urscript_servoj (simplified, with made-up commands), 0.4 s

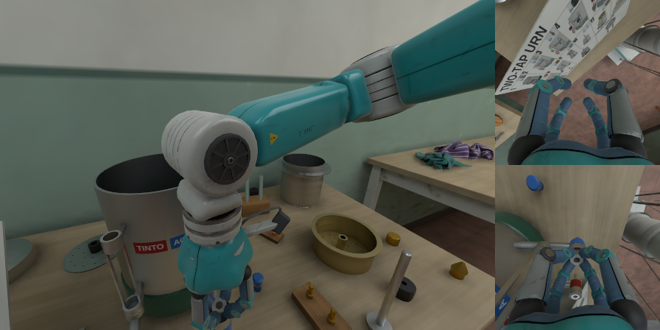R joints 69 37 -85 119 -112 80 148, 316 -99 137, 0 0 -100, -63 78 0, 13, tips 0 -14 123, 12 0 123, 0 13 123, -14 0 123. L joints 60 88 -49 125 -80 91 -43, 354 353 332, 0 -1 -100, -10 -100 1, 30, tips 0 22 123, 22 0 123, 0 -22 123, -22 0 123. Torso joints 505. Base. Camera 156 -47 398, 80 -48 -35, -51 -86 0
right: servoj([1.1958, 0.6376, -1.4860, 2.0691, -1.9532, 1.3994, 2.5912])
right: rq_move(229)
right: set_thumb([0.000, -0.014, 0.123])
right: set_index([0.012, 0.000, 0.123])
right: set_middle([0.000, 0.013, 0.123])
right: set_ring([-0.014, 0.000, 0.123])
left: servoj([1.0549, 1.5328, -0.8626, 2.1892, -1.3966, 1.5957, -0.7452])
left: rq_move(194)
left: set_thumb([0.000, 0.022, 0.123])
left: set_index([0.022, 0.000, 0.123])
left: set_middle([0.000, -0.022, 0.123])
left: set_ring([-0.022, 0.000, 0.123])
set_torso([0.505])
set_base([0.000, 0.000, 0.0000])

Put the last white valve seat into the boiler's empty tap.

right: servoj([1.1956, 0.6372, -1.4865, 2.0686, -1.9540, 1.3991, 2.5913])
right: rq_move(211)
right: set_thumb([0.000, -0.018, 0.123])
right: set_index([0.016, 0.000, 0.123])
right: set_middle([0.000, 0.018, 0.124])
right: set_ring([-0.019, 0.000, 0.123])
set_base([0.000, 0.000, 0.0001])
